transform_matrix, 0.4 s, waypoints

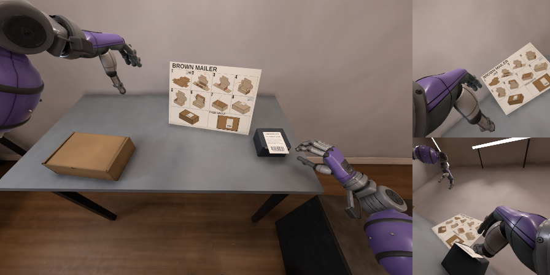R 436 -334 942, 68 55 -48, 37 30 88, 25, tips 15 27 124, 21 67 125, 4 67 125, -13 68 122. L 535 213 1178, 30 -7 -95, -93 21 -31, 84, tips 15 3 125, 21 -96 126, 4 -96 125, -13 -97 122. Base. Head 0 49. Camera 137 0 1371, 66 0 -75, 0 -100 0
right matrix: -0.630 0.373 0.681 0.436 0.777 0.301 0.553 -0.334 0.002 0.878 -0.479 0.942; gripper: 0.025; thumb: 0.015 0.027 0.124; index: 0.021 0.067 0.125; middle: 0.004 0.067 0.125; ring: -0.013 0.068 0.122
left matrix: -0.219 -0.928 0.300 0.535 -0.976 0.208 -0.068 0.213 0.000 -0.308 -0.951 1.178; gripper: 0.084; thumb: 0.015 0.003 0.125; index: 0.021 -0.096 0.126; middle: 0.004 -0.096 0.125; ring: -0.013 -0.097 0.122
base: 0.000 0.000 0.000
head: 0.000 0.851

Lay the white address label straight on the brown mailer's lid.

right matrix: -0.630 0.373 0.681 0.441 0.777 0.301 0.554 -0.329 0.001 0.878 -0.479 0.902; gripper: 0.026; thumb: 0.015 0.026 0.124
left matrix: -0.219 -0.928 0.300 0.536 -0.976 0.208 -0.068 0.213 0.001 -0.308 -0.951 1.178; ring: -0.013 -0.096 0.122
